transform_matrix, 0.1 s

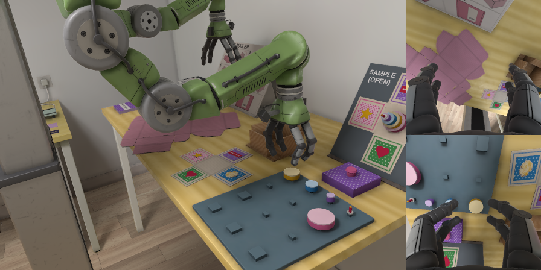R 453 -234 97, 0 0 -100, -8 100 0, 54, tips 19 -35 147, 18 35 146, -18 34 147, -18 -34 147. L 575 272 249, 0 0 -100, 31 -95 0, 126, tips 18 74 147, 18 -74 147, -18 -74 147, -18 74 147. Base. Camera -50 -779 476, 40 83 -39, 87 -48 -10
right matrix: -0.997 -0.076 0.000 0.453 -0.076 0.997 0.004 -0.234 0.000 0.004 -1.000 0.097; gripper: 0.054; thumb: 0.019 -0.035 0.147; index: 0.018 0.035 0.146; middle: -0.018 0.034 0.147; ring: -0.018 -0.034 0.147
left matrix: 0.951 0.308 0.002 0.575 0.308 -0.951 0.002 0.272 0.002 -0.001 -1.000 0.249; gripper: 0.126; thumb: 0.018 0.074 0.147; index: 0.018 -0.074 0.147; middle: -0.018 -0.074 0.147; ring: -0.018 0.074 0.147
base: 0.000 0.000 0.000

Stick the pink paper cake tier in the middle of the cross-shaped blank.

right matrix: -0.996 -0.093 -0.003 0.432 -0.093 0.996 -0.004 -0.285 0.004 -0.004 -1.000 0.091; middle: -0.018 0.035 0.147; ring: -0.018 -0.035 0.147
left matrix: 0.951 0.308 0.001 0.575 0.308 -0.951 0.002 0.272 0.002 -0.001 -1.000 0.250
